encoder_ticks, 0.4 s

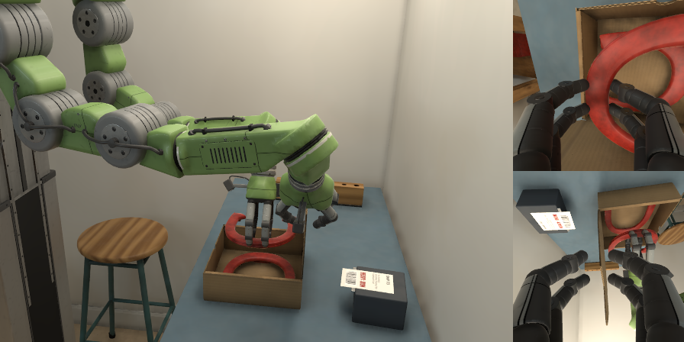R joints 14 29 46 26 93 -134 -129, 637 -170 278, 3 67 -74, -100 8 2, 25, tips 18 -21 146, 18 21 147, -18 21 147, -18 -21 147. L joints -18 0 53 47 57 -114 -32, 527 -33 137, 0 -35 -94, -1 94 -35, 24, tips 19 20 146, 18 -20 145, -18 -19 145, -18 20 147. Torso joints 811. Base. Camera 640 -1012 670, -12 93 -35, 99 13 3
2211,2381,2575,2342,3104,519,583,25,18,-21,146,18,21,147,-18,21,147,-18,-21,147,1846,2053,2651,2578,2696,752,1683,24,19,20,146,18,-20,145,-18,-19,145,-18,20,147,811,0,0,2048

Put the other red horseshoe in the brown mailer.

2201,2421,2520,2333,3091,516,522,25,18,-21,146,18,21,147,-18,21,147,-18,-21,147,1837,2054,2659,2575,2686,736,1701,9,19,-10,129,18,16,128,-18,16,128,-18,-22,120,811,0,0,2048
